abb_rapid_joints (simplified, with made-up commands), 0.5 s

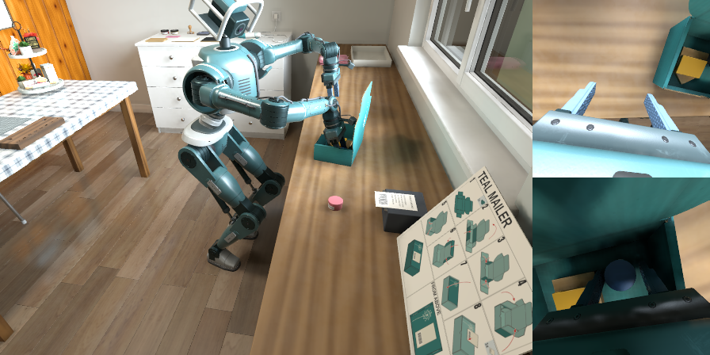R joints 87 19 -101 90 67 -74 80, 537 -43 18, 36 -2 -93, -6 -100 0, 61. L joints 97 58 -88 117 89 -90 57, 434 233 140, 17 0 -99, -5 -100 -1, 86. Torso joints 276. Base. Camera 705 -1235 694, -32 76 -56, 93 37 -4
T_ROB_R: MoveAbsJ [87.4,18.9,-100.7,89.7,66.6,-73.7,79.5], v10, fine, tool0;
T_ROB_R: g_MoveTo 61.2;
T_ROB_L: MoveAbsJ [97.2,57.9,-88.0,117.0,88.8,-90.4,56.5], v10, fine, tool0;
T_ROB_L: g_MoveTo 85.9;
Set_torso [275.9];
Set_base [0.0,0.0,0.0];

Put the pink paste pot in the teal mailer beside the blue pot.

T_ROB_R: MoveAbsJ [89.7,19.5,-98.8,91.0,68.8,-76.4,78.9], v40, fine, tool0;
Set_base [0.0,-0.1,0.0];
